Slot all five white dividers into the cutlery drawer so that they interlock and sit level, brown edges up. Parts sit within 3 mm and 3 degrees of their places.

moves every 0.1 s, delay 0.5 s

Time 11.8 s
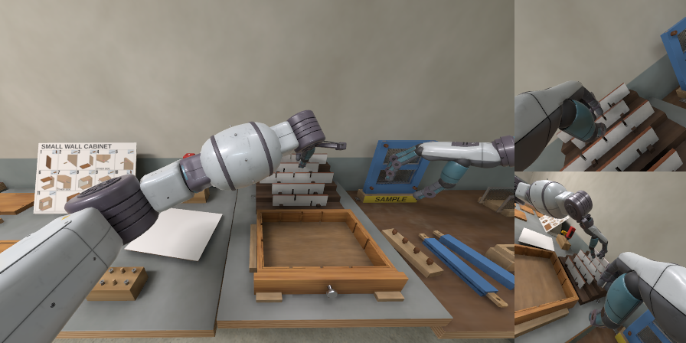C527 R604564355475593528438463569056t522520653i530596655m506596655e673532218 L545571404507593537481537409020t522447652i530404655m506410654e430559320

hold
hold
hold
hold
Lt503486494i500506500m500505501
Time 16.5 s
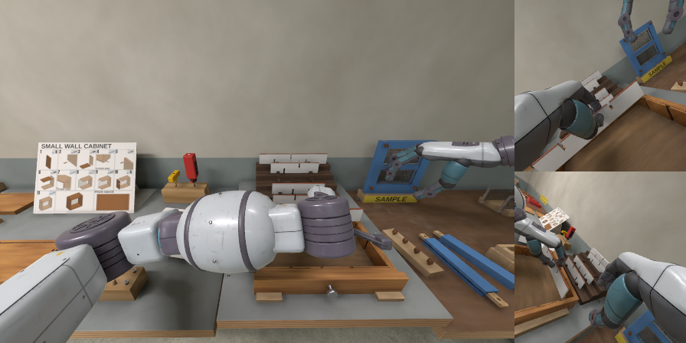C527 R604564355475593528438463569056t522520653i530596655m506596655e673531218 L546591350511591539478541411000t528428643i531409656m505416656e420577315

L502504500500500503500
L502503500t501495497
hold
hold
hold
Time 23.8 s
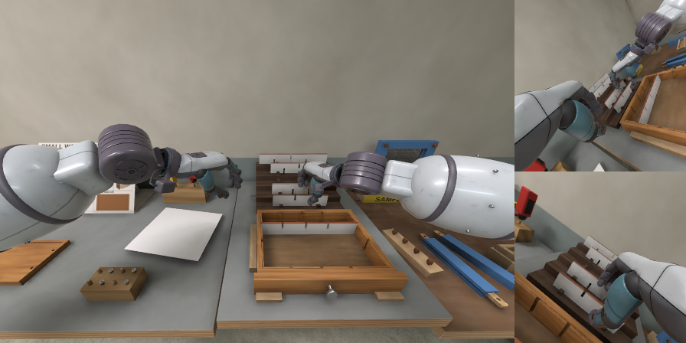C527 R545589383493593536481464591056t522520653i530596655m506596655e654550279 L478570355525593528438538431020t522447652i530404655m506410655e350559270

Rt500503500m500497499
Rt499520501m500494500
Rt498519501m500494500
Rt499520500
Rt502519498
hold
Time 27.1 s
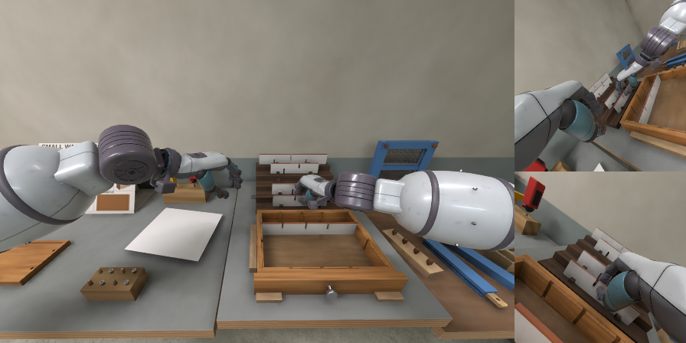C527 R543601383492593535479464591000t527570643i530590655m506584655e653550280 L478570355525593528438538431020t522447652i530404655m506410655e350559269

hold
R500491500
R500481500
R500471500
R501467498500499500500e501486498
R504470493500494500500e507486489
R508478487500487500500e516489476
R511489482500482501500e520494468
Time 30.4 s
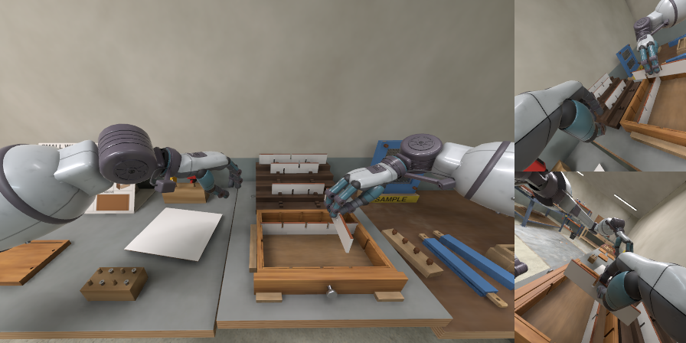C527 R561583348461592494410461484000t527571643i531590656m505584655e663546264 L478570355525593528438538431020t522447652i530404655m506410655e350559270

R499507500500501501500
R498513501501502502500
R499514500502502501500
R500509500503501500500
R500507499
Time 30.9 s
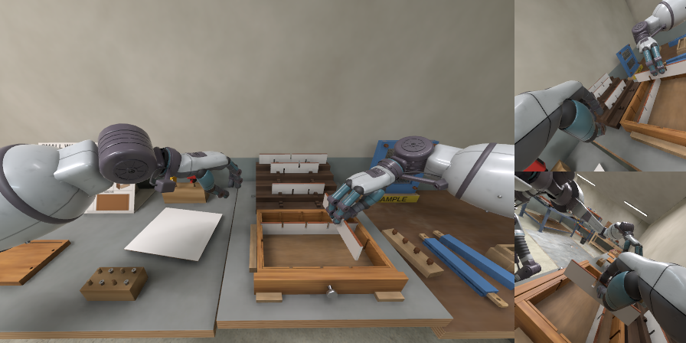C527 R562586346463592491411461476000t527571643i531590656m505584655e661547267 L478570355525593528438538431020t522447652i530404655m506410655e350559270

R500506500501500500500
R500505499
R500504498
R500504498499500500500
R500504500498500500500
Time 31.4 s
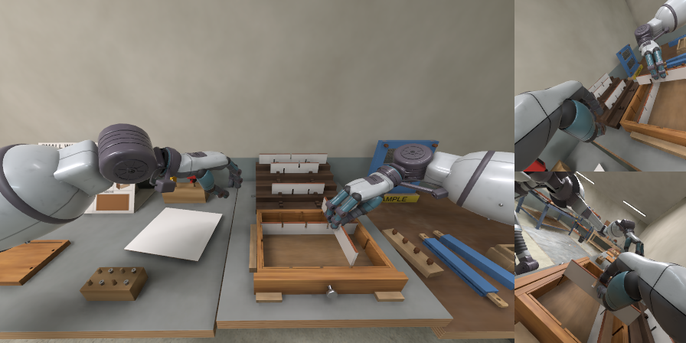C527 R561591346461592494411461477000t527571643i531590656m505584655e662548265 L478570355525593528438538431020t522447652i530404655m506410655e350559270

R500505501497500500500
R500505502497500500500
R500503501498500500500
hold
R500500500
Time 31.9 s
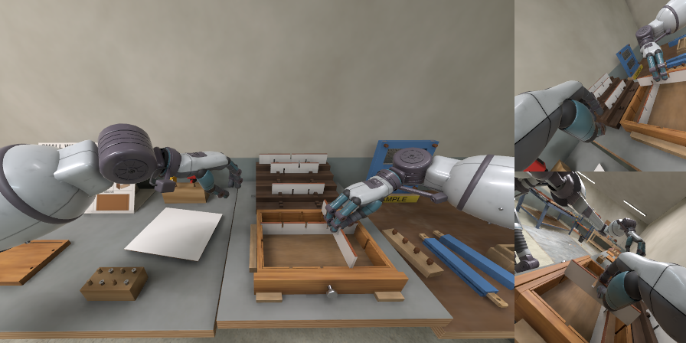C527 R561594346461592494411461477000t527571643i531590656m505584655e662549264 L478570355525593528438538431020t522447652i530404655m506410655e350559270

hold
R500501500
R500505500499500500500
R500510500
R500514500
R500515500
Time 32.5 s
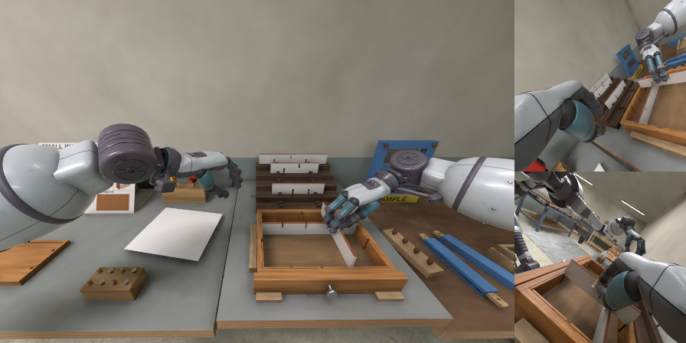C527 R561595346461592491411460479000t527571643i531590656m505584655e662550266 L478570355525593528438538431020t522447652i530404655m506410655e350559270

R500516500e499500502
R500515500
R500509501
hold
R500501500
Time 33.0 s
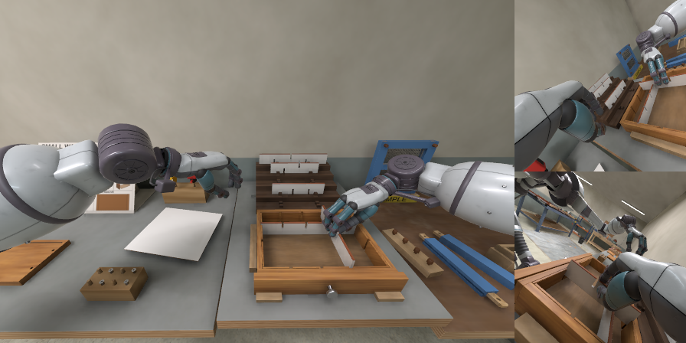C527 R561600346461592490411460479000t527571643i531590656m505584655e661551266 L478570355525593528438538431020t522447652i530404655m506410655e350559270

hold
Rt497487506i500504500m500506500
Rt497484507i500507500m500505499
Rt497483507m500505499
Rt497484506m500503500
Rt498493503i500500499
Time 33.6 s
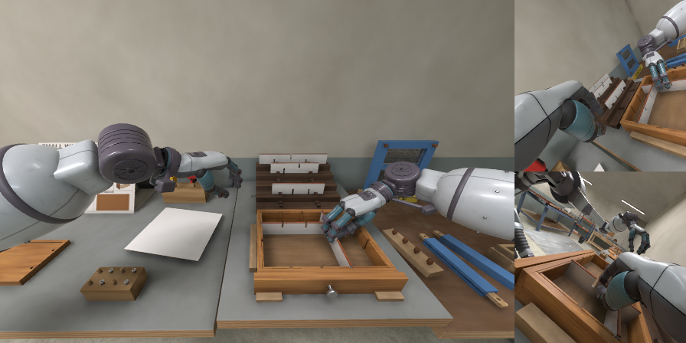C527 R561604346461592490411460479000t527571643i531590656m505584655e661551267 L478570355525593528438538431020t522447652i530404655m506410655e350559270

Rt499498501i499499499
Rt500503499
Rm501500500
hold
hold
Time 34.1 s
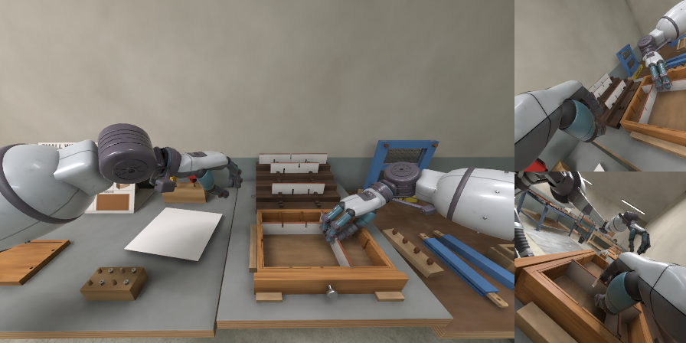C527 R561605346461592490411460479022t523551652i531597656m505590655e661551267 L478570355525593528438538431020t522447652i530404655m506410655e350559270

R500490500
R500479500
R501468500500501500500
R504464500500503500500
R513466502500509500500
R523474503499515500500 L501500501
R528481505500518500500 L509500508500498500500
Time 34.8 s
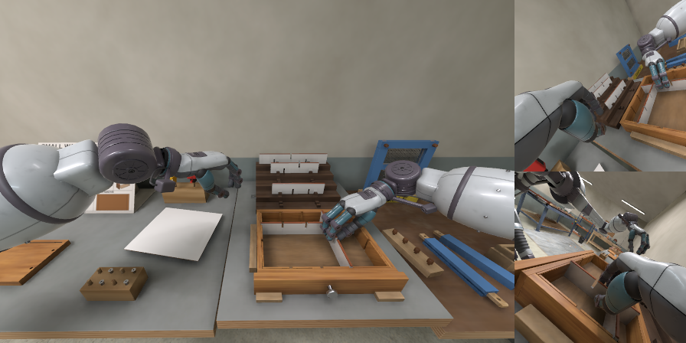C527 R561602346461592490411460479021t522552651i530596655m506590655e661551267 L478570355525593528438538431020t522447652i530404655m506410655e350559269

R529486504500519500500 L518500518500496500500
R528489505500519499500 L528501529500493500500
R529489506500520499500 L533502535500492500500e534503540
R528489505500520499500 L536501537500491500500e539501542
R528488504500520500500 L536500537501491500500e541501540
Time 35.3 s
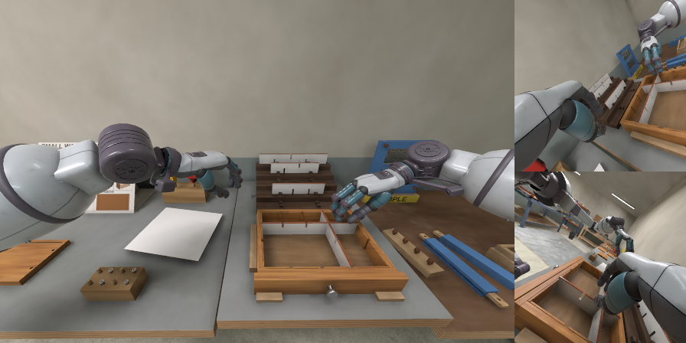C527 R568586347460592495409460493021t522552651i530596655m506590655e665548260 L479570356525593528438538431020t522447652i530404655m506411655e351559270

R527488504501519500500 L536501537501490500500e543503538
R528488505501519499500 L536501537501491500500e545501536
R528488505500519499500 L536501537501491500500
R527488505500519499500 L536501537501491500500
R527488505500519499500 L536501538501490500500
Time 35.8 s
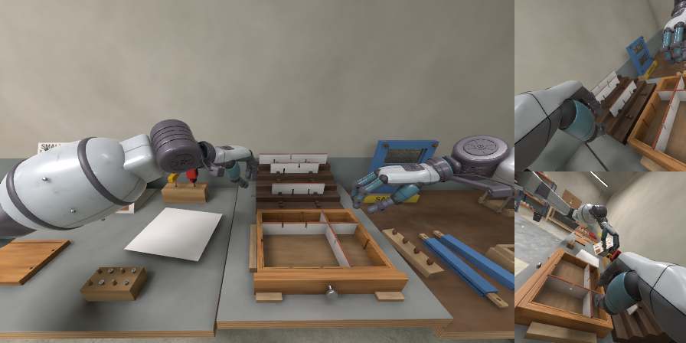C527 R582580351463592508411462525021t522552651i530596655m506590655e670545242 L494570371522593530447537423020t522447652i530404655m506410655e364561286

R526488505501519499500 L537501538502490501500e549497527
R523490504501517499500 L537501537502491501500e549495524
R518492503501513500500 L536501537501491500500e549495521
R510496501500507500500 L536500538501491500500e552495519
Re500503497 L535501537501491500500e552494517
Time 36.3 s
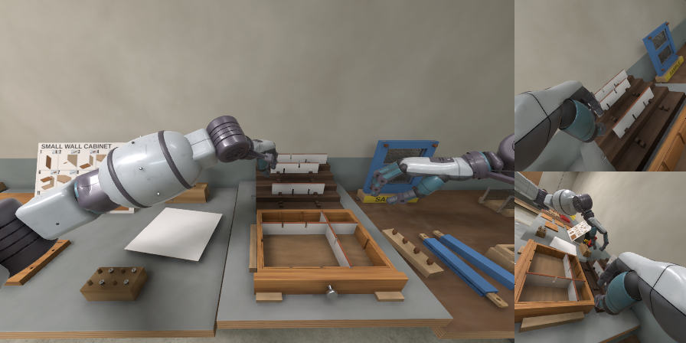C527 R597574354469593520424463553021t522552651i530596655m506590655e673544228 L512571390517593533460537416020t522447652i530404655m506410655e387562304

L530501532502492500500e546495513
L523502525502493500500e537496509
R500499500 L513499514
L504499505
hold
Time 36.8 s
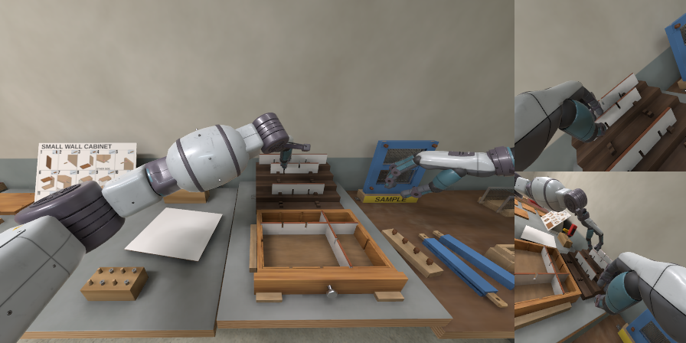C527 R606570356475593526437464569021t522552651i530596655m506590655e674543220 L530571410511593535474537411020t522447652i530404655m506410655e413559316

R499500500
L500502500
L504510501
L506520501
L505525501
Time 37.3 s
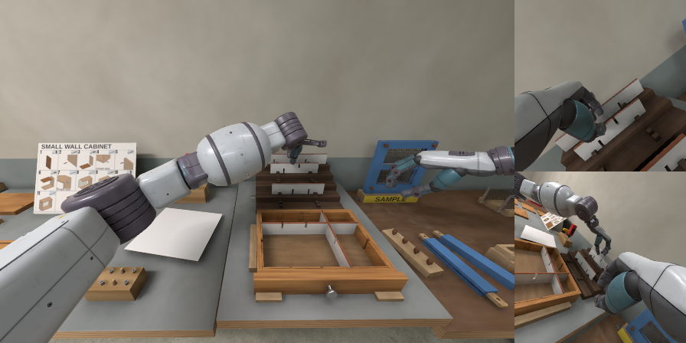C527 R606570356475593526437464569021t522552651i530596655m506590655e674544220 L538571418508593537481538410020t522447652i530404655m506410655e429557320

L501523500
L499514500
hold
hold
hold
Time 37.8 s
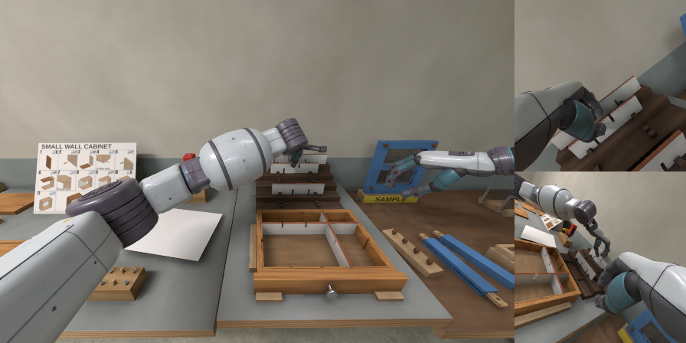C527 R606570356475593526437464569021t522552651i530596655m506590655e674544220 L540577418508592537481538410020t522447652i530404655m506410655e429560320

Lt503487495i500507500m500505501
Lt504483493i500505500m500505500
Lt504485493i500505500m500506500
Lt503490494i500505500m500505499
Lt502490493m500507499
Lt502488492i500505500
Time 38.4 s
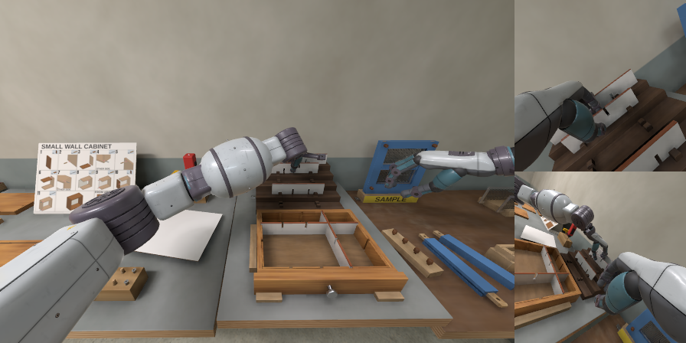C527 R606570356475593526437464569021t522552651i530596655m506590655e674544220 L540581418508592537481538410019t522447652i530404655m506411655e429564320

Lt502486490m501508498
Lt502485490i500506500m501509497
Lt501486491
Lt500488493m501509497
hold
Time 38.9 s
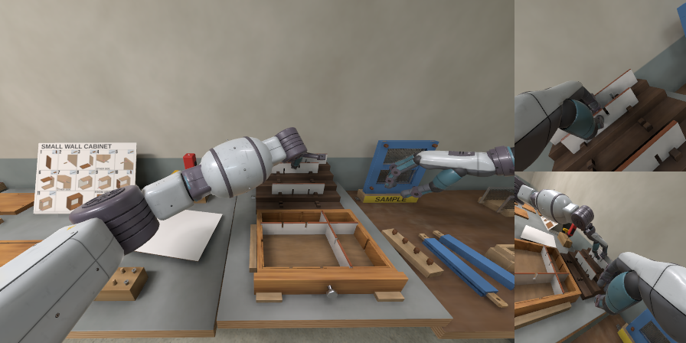C527 R606570356475593526437464569021t522552651i530596655m506590655e674544219 L540581418508592537481538410000t527431644i530410655m505416656e429564320

hold
L500492500e501491502
L500483500
L499472497500501500500
L497469491500504500500
L493477479500510500500
L488490469500516500500e463500492
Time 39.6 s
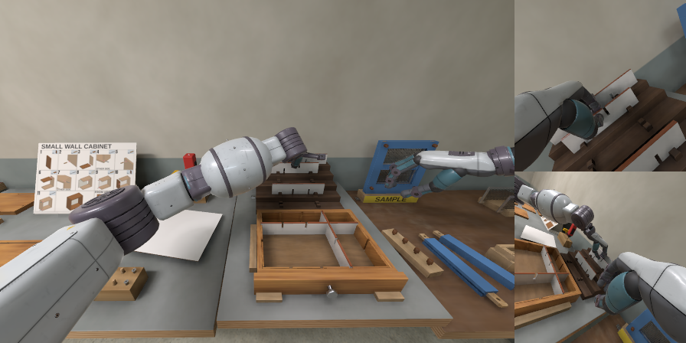C527 R606570356475593526437464569021t522552651i530596655m506590655e674544220 L540581418509592537481538410000t527428643i530409656m506415656e429564320

L486500464500519500500e455504488
L486502465500520499500e458506487
L488505466499520499500e461507486
L489506468499520499500e465506486
L490507469500520500500e467505486
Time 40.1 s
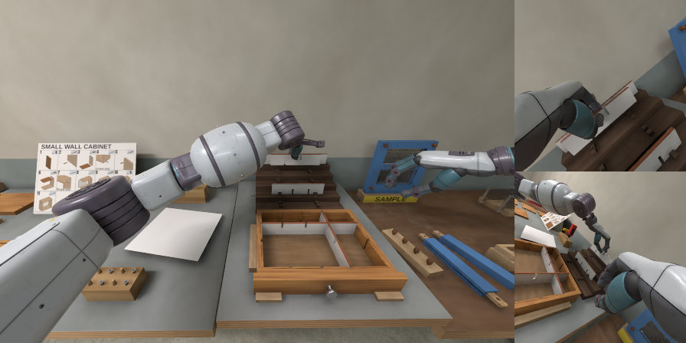C527 R606570356475593526437463569021t522552651i530596655m506590655e674544219 L538570412512592537472538412000t528428643i530409656m506416656e425558320

L489507470500521499500e470504486
L489508471499521499500
L489507472499520499500
L490508472499520500500
L491508472499520500500
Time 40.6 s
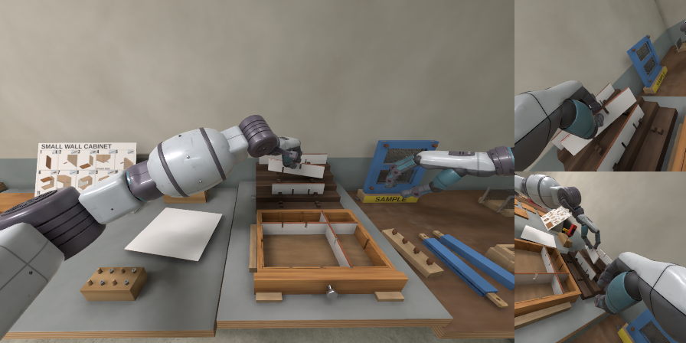C527 R606570356475593526437463569021t522552651i530596655m506590655e674544219 L532571395523592531444539427000t528428643i530409656m506416656e404561313

L491508472499520499500
L490508472499520499500
L490509472499521499500
L491508472499521500500
L491509472499520500500e497515494
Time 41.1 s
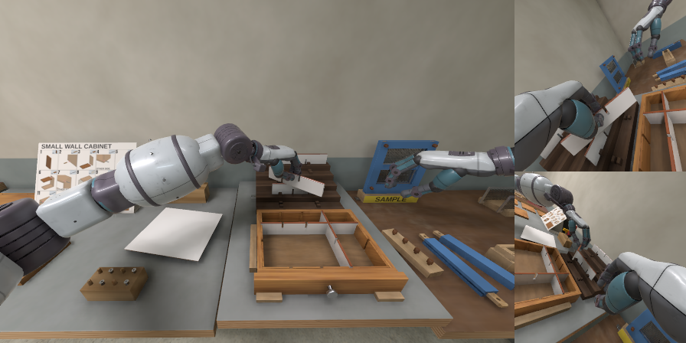C527 R606570356475593526437464569021t522552651i530596655m506590655e674544219 L527575380533592522422540451000t528428643i530409656m506416656e391563306

L491508472499520500500e498514495
L491509472499520500500e501516496
L491509473499521500500e503516497
L491509473499521500500e504514498
L492509474499519500500e504512499
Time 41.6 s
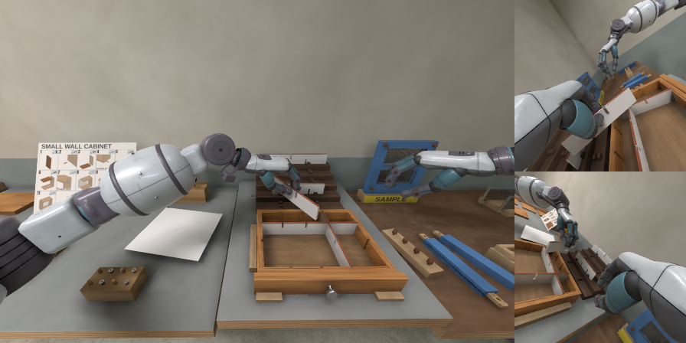C527 R606570356475593526437464569021t522552651i530596655m506590655e674544219 L522579365539592510410540481000t528428643i530408656m506416656e385570301

L495512480499514500500e503511499
L497514488499509500500e503509499
L499510495
L500504499
hold
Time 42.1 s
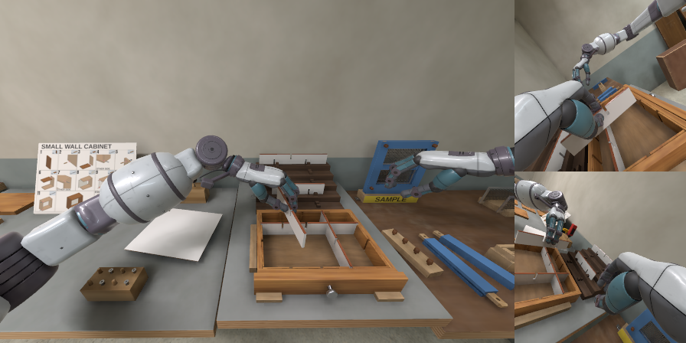C527 R606570356475593526437464569021t522552651i530596655m506590655e674544219 L518583350540591496410541513000t528428643i530408656m506416656e385577299

hold
L499503502502503501500
L499507504503505502500
L499508504503504502500
L500507502
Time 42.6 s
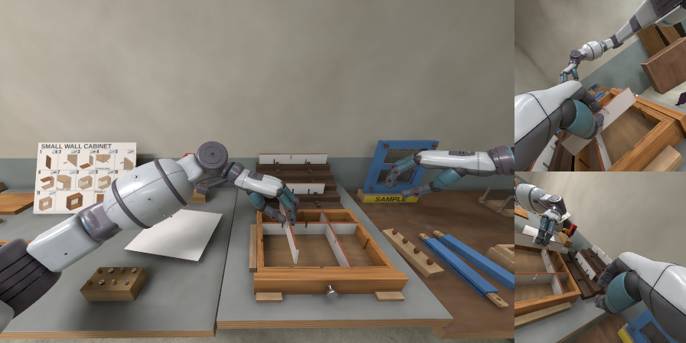C527 R606570356475593526437464569021t522552651i530596655m506590655e674544219 L516587346540591491411541522000t528428643i530408656m506416656e385581298

L499506500501500500500
L499506499501500500500
L500506498
L500505497
L500504498499500500500
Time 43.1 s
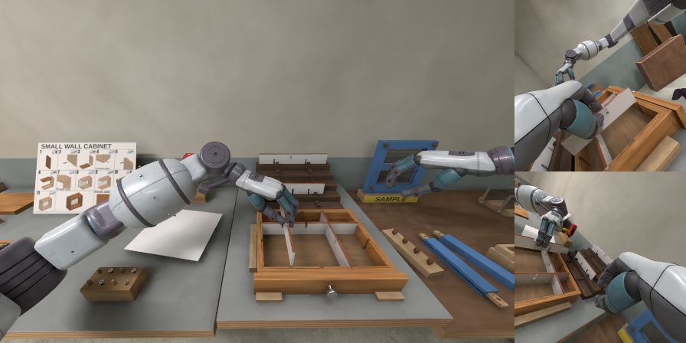C527 R606570356475593526437464569021t522552651i530596655m506590655e674544219 L516589347538592493412538528000t528428643i530408656m506416656e387581299

L500504500498500500500
L500505501497500500500
L500505502497500500500
L500503501498500500500
hold
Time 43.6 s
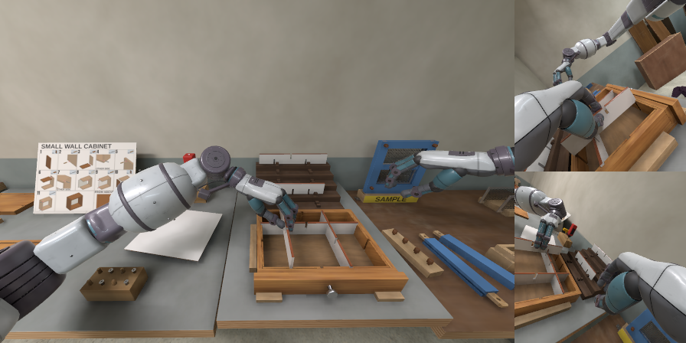C527 R606570356475593526437464569021t522552651i530596655m506590655e674544219 L516592346537592493412538528000t528428643i530409656m506416656e387582298

hold
L500505500499500500500
L500511500
L500515501
L500515500e500504498
